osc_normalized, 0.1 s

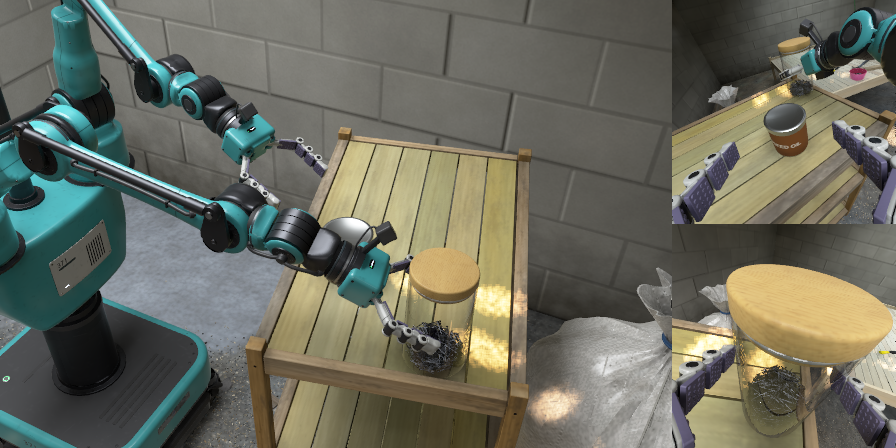R 986 -106 365, 89 18 -43, 19 -98 0, 116. L 676 32 415, 90 -21 -39, -22 -97 0, 116. Camera 1157 -829 1123, -34 70 -62, 90 44 0

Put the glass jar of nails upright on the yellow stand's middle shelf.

[0.000, 0.000, 0.000, 0.000, 0.000, 0.000, -1.00, 0.000, 0.000, 0.000, 0.000, 0.000, 0.000, -0.99]
